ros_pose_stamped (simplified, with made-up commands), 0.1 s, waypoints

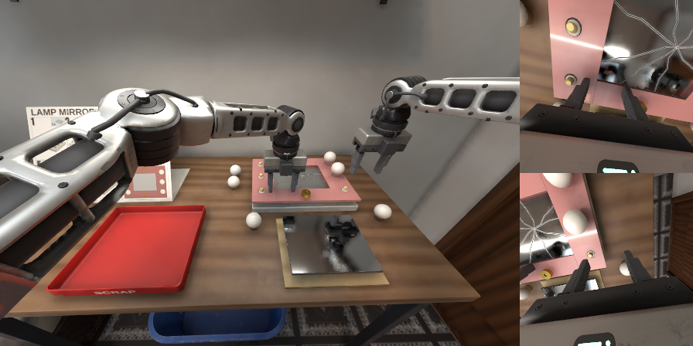R 571 -255 894, 8 1 -100, 13 -99 0, 62. L 537 -17 832, 0 0 -100, 13 -99 0, 58. Base. Head 6 36. Camera 125 9 1176, 81 8 -58, 10 -100 0
right_pose: {position: {x: 0.5709, y: -0.2553, z: 0.8943}, orientation: {x: -0.997, y: -0.064, z: -0.039, w: 0.002}}
right_gripper: {position: 0.0623}
left_pose: {position: {x: 0.5373, y: -0.0171, z: 0.8317}, orientation: {x: 0.998, y: 0.067, z: 0.001, w: 0.001}}
left_gripper: {position: 0.0583}
base: {forward: 0.0000, left: 0.0000, turn_left: 0.000}
head: {pan: 0.100, tilt: 0.620}

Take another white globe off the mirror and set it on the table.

right_pose: {position: {x: 0.6176, y: -0.2205, z: 0.8943}, orientation: {x: -0.996, y: -0.064, z: -0.056, w: 0.002}}
left_pose: {position: {x: 0.5374, y: -0.0169, z: 0.8179}, orientation: {x: 0.998, y: 0.066, z: 0.000, w: 0.000}}
head: {pan: 0.099, tilt: 0.609}
